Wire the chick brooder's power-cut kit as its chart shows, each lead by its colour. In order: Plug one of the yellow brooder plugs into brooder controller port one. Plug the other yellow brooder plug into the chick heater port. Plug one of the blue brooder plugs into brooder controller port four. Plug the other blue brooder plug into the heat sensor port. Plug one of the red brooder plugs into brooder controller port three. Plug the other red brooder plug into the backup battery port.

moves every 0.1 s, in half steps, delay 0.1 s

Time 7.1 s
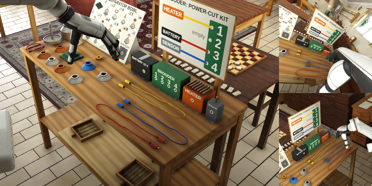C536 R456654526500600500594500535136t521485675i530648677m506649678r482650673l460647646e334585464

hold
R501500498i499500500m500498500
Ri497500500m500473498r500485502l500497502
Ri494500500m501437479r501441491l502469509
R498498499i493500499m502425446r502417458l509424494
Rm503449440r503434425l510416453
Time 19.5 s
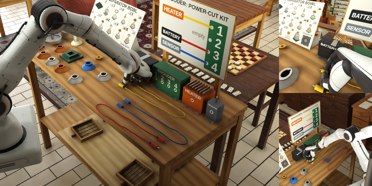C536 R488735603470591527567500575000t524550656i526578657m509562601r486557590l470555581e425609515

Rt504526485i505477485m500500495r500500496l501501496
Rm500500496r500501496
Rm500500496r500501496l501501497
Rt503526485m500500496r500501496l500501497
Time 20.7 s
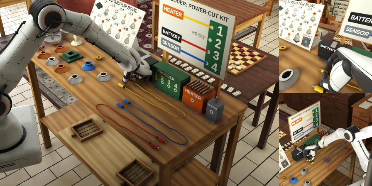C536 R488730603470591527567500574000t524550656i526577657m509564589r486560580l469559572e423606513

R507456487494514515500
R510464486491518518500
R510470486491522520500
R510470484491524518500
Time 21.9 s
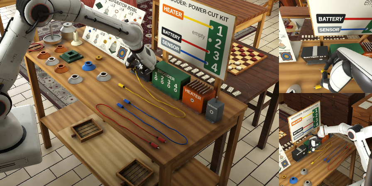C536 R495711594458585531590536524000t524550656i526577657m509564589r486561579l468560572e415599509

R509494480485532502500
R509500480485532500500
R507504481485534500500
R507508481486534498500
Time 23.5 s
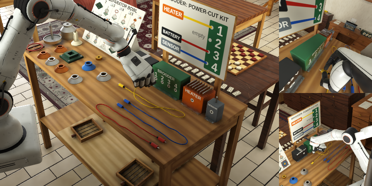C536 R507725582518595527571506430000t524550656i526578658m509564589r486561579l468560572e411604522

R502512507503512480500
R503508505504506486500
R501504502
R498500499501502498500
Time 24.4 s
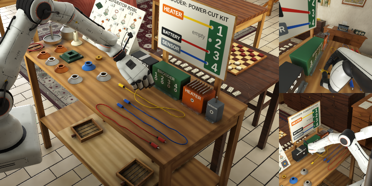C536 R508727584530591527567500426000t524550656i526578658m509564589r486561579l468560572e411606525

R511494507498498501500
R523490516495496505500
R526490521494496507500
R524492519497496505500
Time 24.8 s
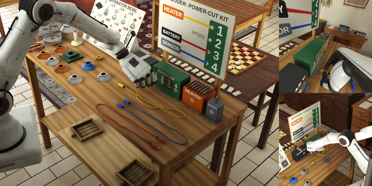C536 R513726587526593524569500427000t524550656i526578658m509564589r486561579l468560572e414609527

R521492516
R517496515
R513496512500500500500
R511498507
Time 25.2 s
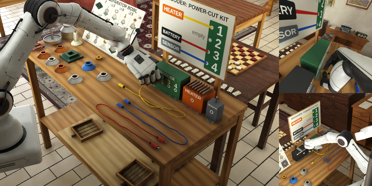C536 R516725590525594524569500428000t524551656i526577658m509564589r486561579l468560572e416612529

R507498504
R505496503
hold
hold
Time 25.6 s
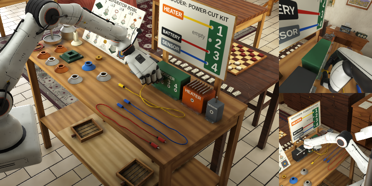C536 R517726591525594524569500428000t524551655i526578658m509564589r486561579l468560572e416613530

hold
R503494505
R504494507
R504494509
R506496510
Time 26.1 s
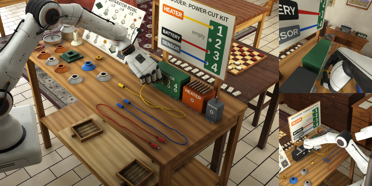C536 R517726591525594524569500428000t524552655i526578658m509564589r486561579l468560572e417613530

R508496510
R508494508
R508494508
R506496508
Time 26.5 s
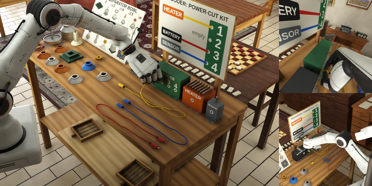C536 R518726592525594524569500428000t523552655i526578658m509564589r486561579l468560572e417614530

hold
R506494508
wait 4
R503494505
R499494502
R496494499
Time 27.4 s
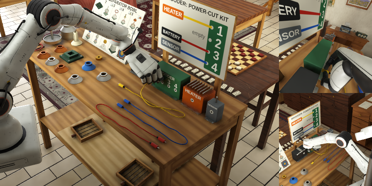C536 R518726592525594524569500428000t523552655i526578658m509564589r486561579l468560572e417614530

R495494497
hold
hold
R498496499t504519489i504482489
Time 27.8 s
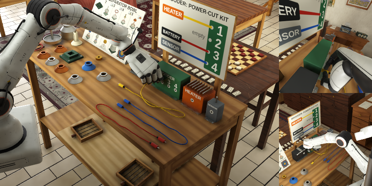C536 R517726592525594524569500428000t524552655i526578658m509564589r486561579l468560572e417613530

R501498498t501507497i501494497
Rt500499500i500501500
Rt500499500
Rt500498500i500502500
Rt500497500i500502500
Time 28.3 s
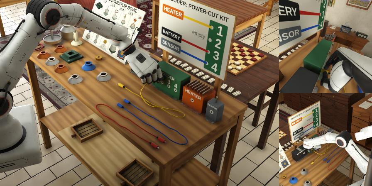C536 R517725592525594524569500428000t523550655i526580658m509564589r486561579l468560572e417613530

Rt500494500i499507500m500499503r500499502l500499502
R499494498t501493499i499510498m500499508
R495476497t501497499i499507498m500497510r500497508l501498505
R491458494499498502500t501502499i500500499m500499510r500498505l502497508
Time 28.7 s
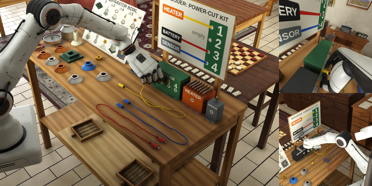C536 R517724592525594524569500428010t524544655i525589657m509562597r486559583l468558575e416612530

R490456491497492510500t501500500i500501500m500500508r500496506l501499505
R490466491497486518500t500499500i500501500m500500503r500498505l500501504
R492474492496480524500m500500503l500500502
R490480489495476526500r500500503l500500502
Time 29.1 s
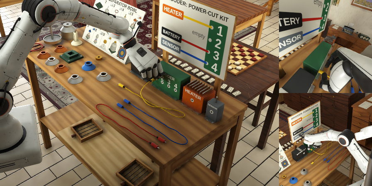C536 R515717591513596523576506435010t525544654i525590657m509561604r486556591l469557582e415608525

R486484490499472527500r500501502
R486484490502472525500r500501502l501499502
R487484488502470523500r500501502l501499501
R485488488503468521500l501499501
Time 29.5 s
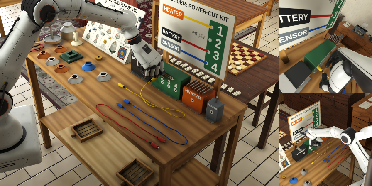C536 R511714589489597522585520452011t524544654i525590657m509561605r486557593l470556584e417606520

R484490490505468520500
R484490490506468518500
R485494488508468517500
R483496487511466515500
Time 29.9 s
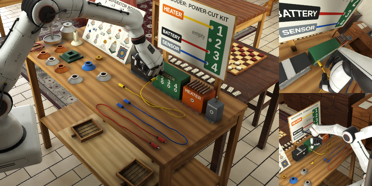C536 R506712587469593520591535477011t524544654i525590657m509561605r486557594l470556584e418605516

R483498487511466513500
R482496489512466511500
R482498489512466509500
R482502489513466507500
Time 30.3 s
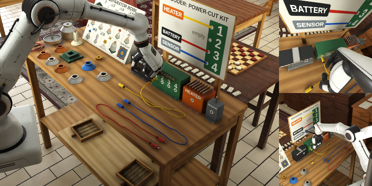C536 R502712585457589517590543504011t524544654i525590657m509561605r486557594l470556584e419604512

R480506489515466506500
R480506489515468506500
R480506489515468504500
R480510489516468500500
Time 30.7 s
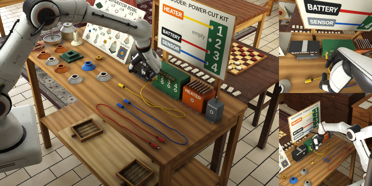C536 R497714583450586514584544531011t524544654i525590657m509561605r486557594l470556584e421603509

R479514486519468499500
R478514488519468497500
R478516488520470495500
R478518488520470493500
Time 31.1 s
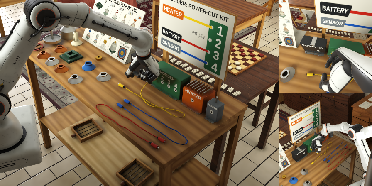C536 R493717581449585514576537554011t524544654i525590657m509561605r486557594l470556584e422603506

R480518489521472491500
R484518492521474489500
R487520493520476487500
R490520491519476484500
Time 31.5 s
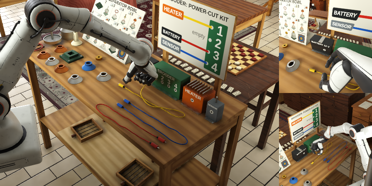C536 R490721580454587516565521573011t524544654i525590657m509561605r486557594l470556584e424603504

R491522494520478480500
R493522494518482480500
R495518497512488485500
R497512497509492490500
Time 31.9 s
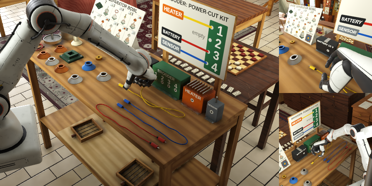C536 R490725579464591520555504583011t524544654i525590657m509561605r486557594l470556584e425604502

R499506498506496493500
hold
R499498498500498500500
hold
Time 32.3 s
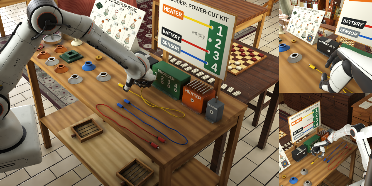C536 R490727579466591521553500585011t524544654i525590657m509561605r486557594l470556584e425604502

R498500499500500500500
hold
hold
hold
R484506514500506500500
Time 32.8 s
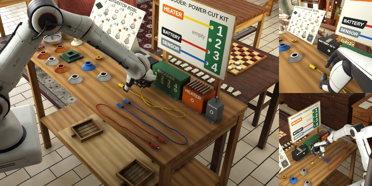C536 R490727579466591522553500585011t524544654i525590657m509561605r486557594l470556584e425604502

R467516531500512500500
R458522541500516500500
R461522539500516500500
R466522537501514498500
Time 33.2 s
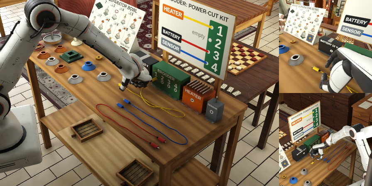C536 R482731587467591525562501579011t524544654i525590657m509561605r486557594l470556584e421603506

R469524531501512498500
R479526517501508498500
R490528506
R498518499
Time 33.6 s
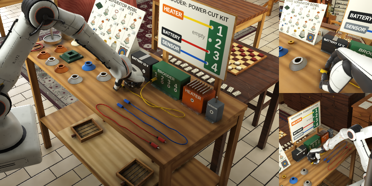C536 R478737592470592527567500575010t525544654i525589656m509561605r486557594l470556584e421603510

hold
hold
R497504497t498500502
R495500495t499502502i500498501
R495500495t499504501i500496501
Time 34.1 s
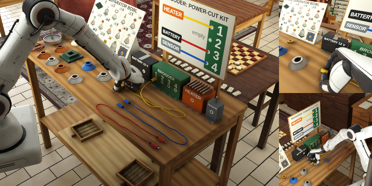C536 R478737592470592527566500575010t525544654i525589656m509561605r486557594l470556584e420603509

Rt499504500i500495500
Ri500495500
Rt500503500i501495500
Ri501495500
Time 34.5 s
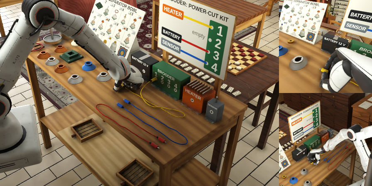C536 R478737592470592527566500575003t525548654i525584657m509561605r486557594l470556584e420603509

Rt499503500i500495500
Rt499499500i500499500
Rt500507497i501493496m500501498r500500498l500500499
Rt501516493i503485491m500500496r500500496l500500496
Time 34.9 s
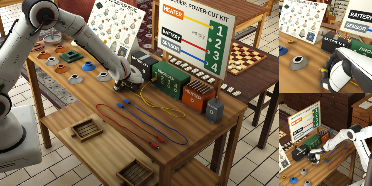C536 R478737592470592527566500575000t525549654i526580657m509561605r486557594l470556584e420603509

Rt502522489i504480487m500500495r500500496l501501496
Rm500500495r500500496l501501496
Rt502522489i504479488m500500495r500500496l501501497
Rm500500496r500500496l500501497
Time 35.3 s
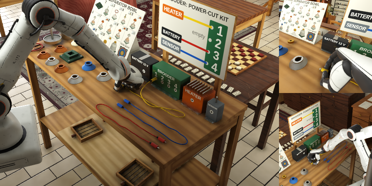C536 R478737591470592527566500575000t525551653i527578656m509562598r486557588l470557579e420603509

Rm500500496r500501496l500501497
Rt503522489m500500496r500501496l500501497
R499498498m500500496r499501496l500501497
R499494498m500501496r499501497l500501497
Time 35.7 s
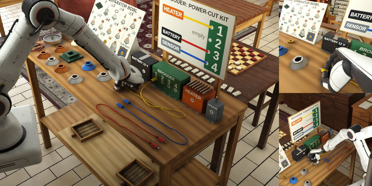C536 R478737592470592527566500575000t525552654i527578656m509562592r486558583l470558575e420603509

R499486498
R499476498t502518491i503483490m500502498r500502498l500501498
R501456496499502502500t502514493i502487493m500501497r500501497l500501498
R506440493498504506500t501509495i501491495m500501497r500502497l500501498
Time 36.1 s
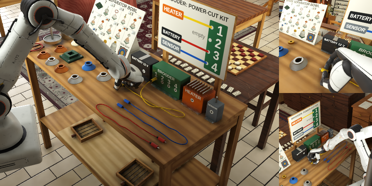C536 R478733591470592527567500575000t525552654i527578656m509564589r486559580l469560572e418601508

R514430485498510508500t502510495i502490495m500501499l500500499
R520432478495516511500t502513494i503488493r499502500
R523438477493520511500t502516493i503486492m500500501l501499501
R525446475491522510500t502518491i502484490m500500501
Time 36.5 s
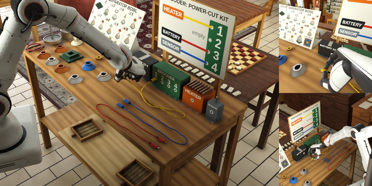C536 R481719589467590528574506568000t525551654i527578656m509565588r486561578l468560571e412595503

R530454471491524510500t502520490i502481489
R535462468489524510500t503522488i501479487
R541474461487528509500
R548480457487532509500i502480487
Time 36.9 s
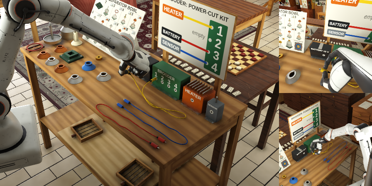C536 R490710581466590529586517549000t524552654i526578656m509565588r485561579l469559572e409593500

R549486453488532507500
R552492451488532507500
R552498451488534505500
R552498451487536503500
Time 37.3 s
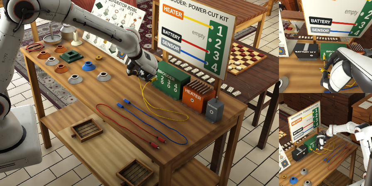C536 R500708573467590530593525528000t525552654i527578656m509565588r485561579l469559572e411594499

R550498451487536501500
R549500453488536499500
R549500453488536497500
R549498453491536496500
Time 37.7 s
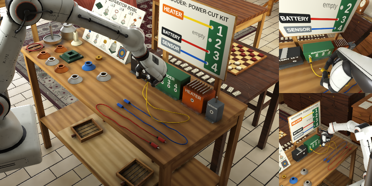C536 R513708562476592532596527496000t525552654i527578656m509565588r485561579l469559572e412595498

R547498452492536492500
R550500451492536492500
R549500453492536490500
R550504451493536488500
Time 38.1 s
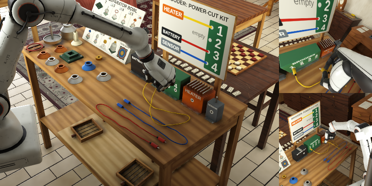C536 R525708552490594532593521469000t525552654i527578656m509565588r485561579l469559572e414596498

R547510452495534486500
R545516456495534486500
R539524461495532486500
R533532467495530486500
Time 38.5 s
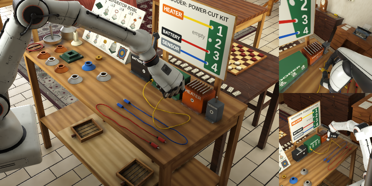C536 R535710543504595531585513449000t525552654i527578656m509565588r485561579l469559572e418598499

R528542472495528486500
R527554476497526487500
R526556486500522485500
R526550496500520484500
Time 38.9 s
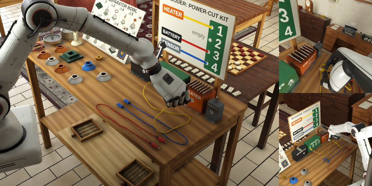C536 R543722537520594528573505432000t525552654i527578656m509565588r485561579l469559572e424604503

R521534507502514486500t505522487
R515522512501508488500
R508510508t504521489i503482489
R501504504501502496500t504521488
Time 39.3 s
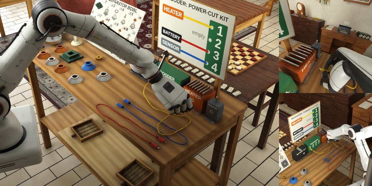C536 R547727539529592527568500427000t525552654i527578656m509565588r485561579l469559572e428608506

Rt503518491i502485491
Rt503513493i501488493m500500498r500501498l500501499
R500498500t502510495i500492496m500500499
Rr500501500
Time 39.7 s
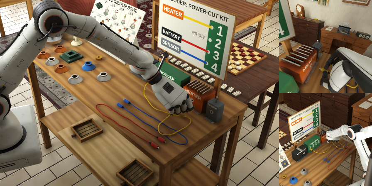C536 R547727540530591528568500427000t526551654i527578657m509565587r485562578l468560571e428608507

Rt502510495m500500501r500500501l501499501
hold
R500498500
R508496508495498503500
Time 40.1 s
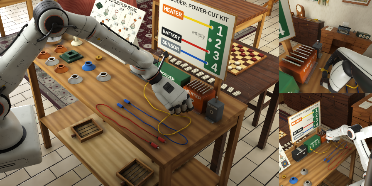C536 R548727540530591528568500427000t526551654i526578657m509565588r486561579l469559572e428608507

R518494517492494508500
R523494523491492510500t502511494i502491495m500499501
R521494522491494510500
R520494520495496505500
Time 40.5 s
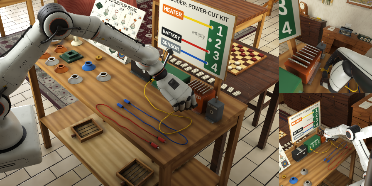C536 R553726545522595522571500430000t526551654i526579657m509564589r486561579l469559572e432613509

R516496517
R512500511t502514493i502488493
R510496509t502510495i501492495m500501500
R505498505
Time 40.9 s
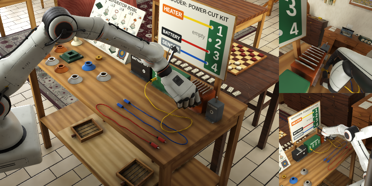C536 R555726547522595522571500430000t525552654i526579656m509564589r486561579l469559572e434616511

Rt503512494i502489495
R503498503t503514493i503487493
R503496503500498500500t503517492i503485492
Rt503519490i503483490
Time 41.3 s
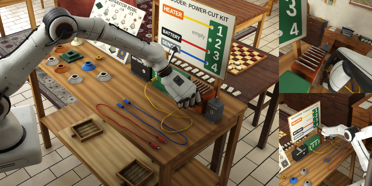C536 R555726547522595522572500430000t525552654i527579656m509565589r486561579l469559572e434616511

Rt504521488i504480488
Rt504521488i503479487
hold
hold
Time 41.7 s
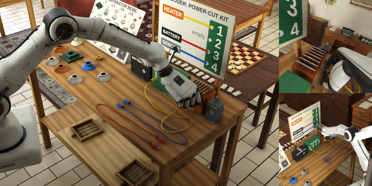C536 R555726547522595522572500430000t525552654i526579657m509565589r486561579l469559572e434616511

hold
R501496504
R502496507
R504496509
R504496509
R506496510
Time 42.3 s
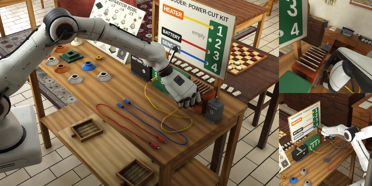C536 R556726547521595522572500430000t525552654i526579657m509565589r486561579l469559572e434616511

R506496510
R505496512
R507494512
R506496510
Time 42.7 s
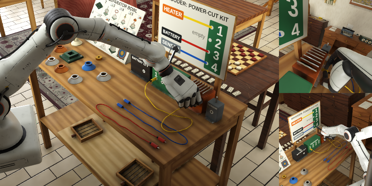C536 R556726548522595522572500430000t525552654i526579657m509565589r486561579l469559572e435617512

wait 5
R500496506
R497496503
R494496500
R492496498
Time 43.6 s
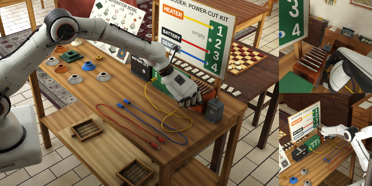C536 R556726548522595522572500430000t525552654i526579657m509565589r486561579l469559572e435617512

hold
hold
R496498499t503516491i503484491
R498498499t501506497i501494497
Rt500499500i500501500
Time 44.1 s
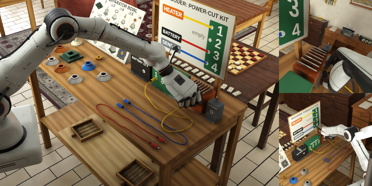C536 R556726548521595522572500430000t526552654i526579657m509565589r486561579l469559572e435617512

Rt500499500
Rt500498500i500502500
Rt500497500i500502500
Rt500494500i499507500m500499503r500499502l500499502
R499494498t499495500i499508499m500499508l501496504
